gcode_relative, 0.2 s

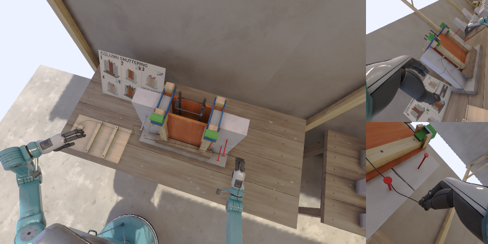R 714 -500 217, 94 1 -33, 33 9 94, 0, tips 14 48 124, 25 46 124, 3 44 124. L 556 237 363, 50 -28 -82, -57 61 -56, 66, tips 15 -6 125, 21 -87 126, 4 -87 126. Base. Camera 460 -260 1203, 35 8 -93, 29 -96 2

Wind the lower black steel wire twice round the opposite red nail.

T1 G91 G1 X1.7 Y0.2 Z-23.6 A6.3 B-0.1 C0.9 S0.2
T2 G91 G1 X0.0 Y0.0 Z0.0 A0.0 B0.0 C0.0 S66.2
